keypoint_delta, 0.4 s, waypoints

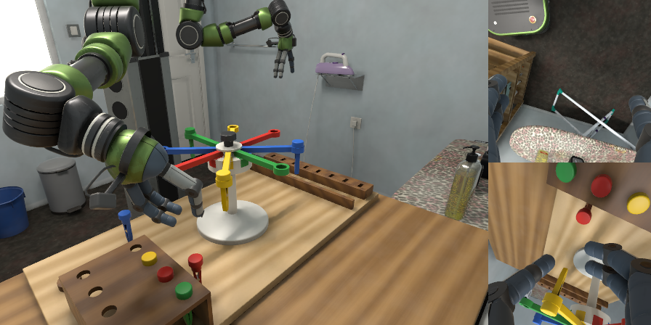R -102 261 410, 44 87 21, -86 35 36, 32, tips 0 -25 145, 12 24 147, -12 24 146. L 169 189 1354, 0 100 0, 51 0 86, 126, tips 0 75 145, 12 -74 147, -12 -74 147. Base. Camera 449, -1 41 91, 100 3 0

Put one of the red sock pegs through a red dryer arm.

R528548491398550472376511423t500499500i500501500m500500500 L500500500500500500500500500 B500500500
